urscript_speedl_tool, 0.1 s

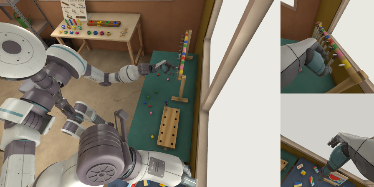R 6 508 50, 0 100 0, 97 0 -26, 119, tips 21 -14 152, 30 130 154, 6 130 155. L 147 956 814, 80 53 -29, -35 2 -94, 17, tips 21 -32 153, 23 -84 155, 9 -54 93. Base. Camera 1253, -11 83 54, 99 13 0

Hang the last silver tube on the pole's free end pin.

speedl(in_tool([0.000, 0.000, 0.000, 0.00, 0.00, 0.00]), a=5) # right
rq_move(0) # right
set_thumb([0.000, 0.000, 0.000]) # right
set_index([0.000, 0.000, 0.000]) # right
set_middle([0.000, 0.000, 0.000]) # right
speedl(in_tool([-0.011, 0.093, -0.054, -0.87, -0.04, 0.61]), a=5) # left
rq_move(219) # left
set_thumb([0.000, 0.000, 0.000]) # left
set_index([0.000, 0.000, 0.000]) # left
set_middle([0.000, 0.000, 0.000]) # left
set_base([0.000, 0.000, 0.00])
